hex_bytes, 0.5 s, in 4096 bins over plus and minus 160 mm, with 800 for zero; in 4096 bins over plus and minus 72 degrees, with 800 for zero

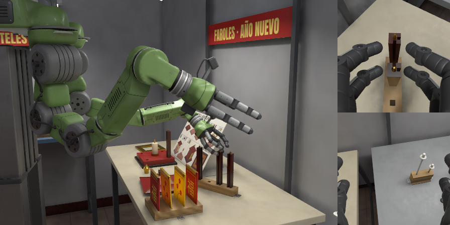R 167 139 754, 86 50 13, 15 -1 -99, 126, tips 18 -74 147, 18 74 147, -18 74 147, -18 -74 147. L 220 384 1326, 60 64 -48, -63 0 -78, 29, tips 18 23 147, 18 -22 147, -18 -23 146, -18 23 147. Base. Camera 576, 0 17 99, 100 2 0

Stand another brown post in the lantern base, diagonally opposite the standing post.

8008008008008008000008008008008008008008008008008008008007D58068437FB7FC7FED808007B28008008418018008348018007BF801800800800
